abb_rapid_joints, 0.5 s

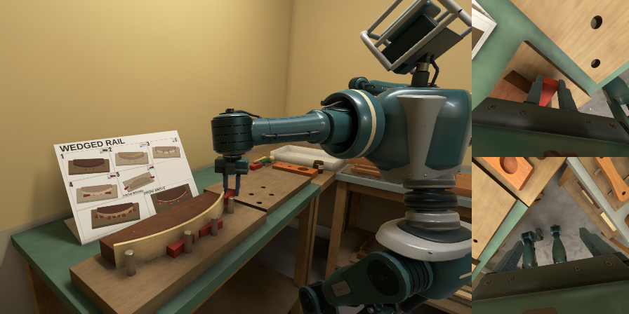R joints 106 42 -88 113 -74 97 -107, 391 -143 251, 0 0 -100, 0 -100 0, 110. L joints 93 99 -104 121 84 -81 -5, 303 440 85, 0 0 -100, -47 -88 0, 29. Torso joints 333. Base. Camera -487 716 437, 91 -33 -26, -34 -94 2
T_ROB_R: MoveAbsJ [106.1,42.0,-87.7,113.4,-73.8,97.0,-107.3], vmax, fine, tool0;
T_ROB_R: g_MoveTo 110.0;
T_ROB_L: MoveAbsJ [93.2,98.6,-103.9,121.2,84.0,-81.0,-5.1], vmax, fine, tool0;
T_ROB_L: g_MoveTo 28.5;
Set_torso [333.4];
Set_base [0.0,0.0,0.0];

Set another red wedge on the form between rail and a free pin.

T_ROB_L: MoveAbsJ [89.8,99.2,-106.8,120.5,81.2,-75.2,-5.9], vmax, fine, tool0;
T_ROB_L: g_MoveTo 0.1;
Set_base [0.1,-0.2,0.0];
